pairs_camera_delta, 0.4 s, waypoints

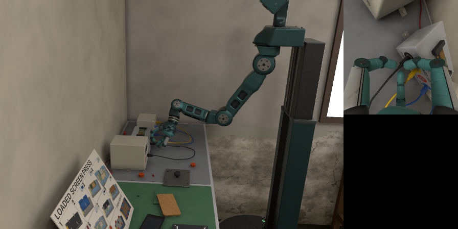R -90 163 1815, -62 73 28, -33 -57 75, 19, tips 0 -19 136, 14 8 135, -16 9 136. Base. Camera 791, 3 -95 -33

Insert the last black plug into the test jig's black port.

position x=+14 y=-13 z=-5 rotation rx=+0.0 ry=+0.1 rz=-0.1 grip=+3 thumb thumb_x=+0 thumb_y=+0 thumb_z=+0 index index_x=+4 index_y=+2 index_z=+2 middle middle_x=-1 middle_y=+1 middle_z=+0 | base forward=+0 left=+0 turn_left=+0.0
